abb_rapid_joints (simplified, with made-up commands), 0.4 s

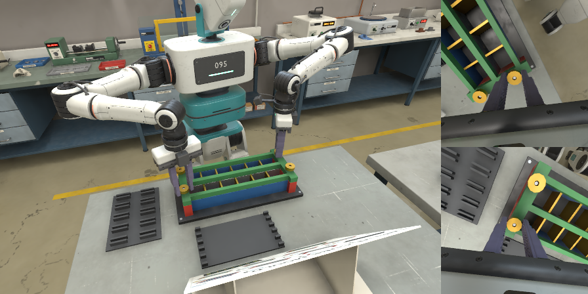R joints 97 57 -96 111 -87 88 -134, 430 -264 921, 0 -1 -100, -13 99 -1, 33. L joints 107 31 -108 111 101 -77 134, 403 106 921, 0 0 -100, -85 53 0, 30. Torso joints 344. Base. Camera 976 -356 1464, -75 31 -59, 41 91 -4
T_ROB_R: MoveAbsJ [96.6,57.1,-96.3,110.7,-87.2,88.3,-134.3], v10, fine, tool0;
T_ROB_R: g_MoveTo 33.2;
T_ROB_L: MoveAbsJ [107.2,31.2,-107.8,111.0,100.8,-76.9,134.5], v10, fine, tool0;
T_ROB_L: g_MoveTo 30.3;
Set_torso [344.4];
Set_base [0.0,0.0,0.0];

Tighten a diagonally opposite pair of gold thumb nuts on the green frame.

T_ROB_R: MoveAbsJ [96.4,57.4,-96.0,110.5,-87.0,88.3,-125.2], v10, fine, tool0;
T_ROB_R: g_MoveTo 1.3;
T_ROB_L: MoveAbsJ [106.5,31.4,-107.0,111.0,100.3,-77.6,125.6], v10, fine, tool0;
T_ROB_L: g_MoveTo 1.3;
